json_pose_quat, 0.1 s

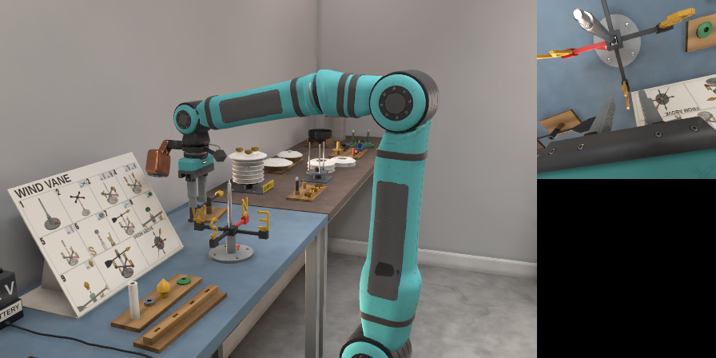R 572 -18 944, 1 0 -100, -12 99 0, 42. Camera -247 1070 1340, 47 -85 -24, -88 -48 -1
{"arm": {"position": [0.572, -0.018, 0.944], "rotation": [0.003, -0.059, 0.998, -0.001], "gripper": 0.042}}

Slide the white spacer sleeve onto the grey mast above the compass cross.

{"arm": {"position": [0.556, 0.017, 0.973], "rotation": [0.045, -0.076, 0.996, 0.003]}}
